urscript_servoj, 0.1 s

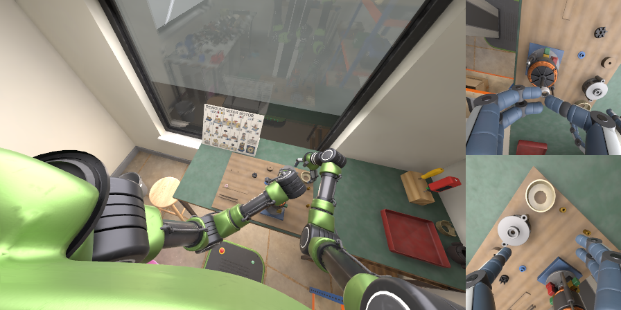R joints 7 18 85 29 -79 129, 620 -239 164, -3 -3 -100, -71 -71 4, 101, tips 0 -60 146, 12 58 147, -12 59 146. L joints -49 11 107 -29 -89 -128, 437 -121 239, 1 -12 -99, 99 13 -1, 2, tips 0 10 129, 12 -11 131, -12 -7 130. Torso joints 802. Base. Camera 103 19 947, 54 17 -82, 29 -96 0
servoj([0.1221, 0.3220, 1.4785, 0.5147, -1.3784, 2.2443]) # right
rq_move(50) # right
set_thumb([0.000, -0.060, 0.146]) # right
set_index([0.012, 0.058, 0.147]) # right
set_middle([-0.012, 0.059, 0.146]) # right
servoj([-0.8513, 0.1947, 1.8711, -0.4980, -1.5536, -2.2407]) # left
rq_move(250) # left
set_thumb([0.000, 0.010, 0.129]) # left
set_index([0.012, -0.011, 0.131]) # left
set_middle([-0.012, -0.007, 0.130]) # left
set_torso([0.802])
set_base([0.000, 0.000, 0.0000])

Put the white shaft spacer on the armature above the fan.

set_index([0.012, 0.059, 0.147]) # right
set_middle([-0.012, 0.059, 0.147]) # right
servoj([-0.8726, 0.2075, 1.8416, -0.5042, -1.5481, -2.2152]) # left
rq_move(255) # left
set_thumb([0.000, 0.008, 0.128]) # left
set_index([0.012, -0.008, 0.129]) # left
set_base([0.000, 0.000, 0.0001])
